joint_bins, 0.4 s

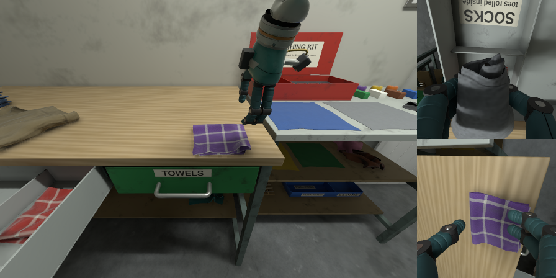R joints 112 47 -112 99 83 -46 -107, 545 -93 920, 37 9 -93, -92 -11 -38, 59, tips 0 -39 146, 12 37 147, -12 38 146. L joints 37 105 -58 136 69 -52 -36, 296 387 857, 18 0 -98, 0 100 0, 16, tips 0 18 146, 12 -15 147, -12 -16 147. Torso joints 481. Base. Head 0 33. Camera 197 0 1056, 84 0 -54, 0 -100 0

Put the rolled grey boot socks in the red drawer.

128 128 128 128 128 128 128 120 128 128 128 128 128 128 128 128 128 102 142 114 150 71 154 166 26 128 128 128 128 128 128 128 128 128 128 128 128 128 128 128
